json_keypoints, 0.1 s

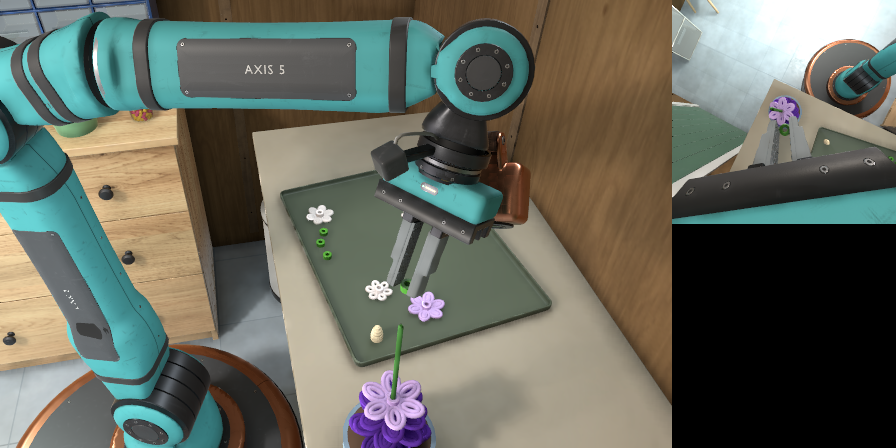R 357 -293 318, -37 -20 -91, -46 89 -1, 15. Camera 129 -660 785, 28 68 -67, 93 -38 -1
{"arm": {"points": [401.2, -269.7, 426.7, 365.2, -308.9, 317.7, 349.2, -277.6, 317.4]}}

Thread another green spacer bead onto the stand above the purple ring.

{"arm": {"points": [397.4, -276.0, 428.6, 360.6, -315.5, 320.1, 344.9, -285.2, 319.8]}}
